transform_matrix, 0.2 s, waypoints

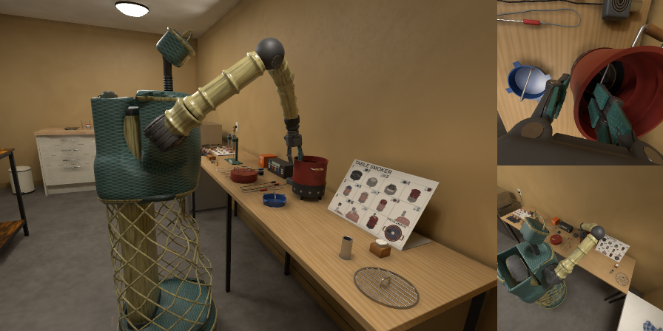R 725 98 224, 16 0 -99, 99 4 16, 44. Base. Camera 294 -1298 545, 11 96 -24, 99 -11 3
matrix: -0.038 0.986 0.164 0.725 0.999 0.038 0.003 0.098 -0.003 0.164 -0.986 0.224; gripper: 0.044
base: 0.000 0.000 0.000

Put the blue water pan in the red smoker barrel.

matrix: -0.038 0.985 0.169 0.724 0.999 0.038 0.002 0.099 -0.004 0.169 -0.986 0.226
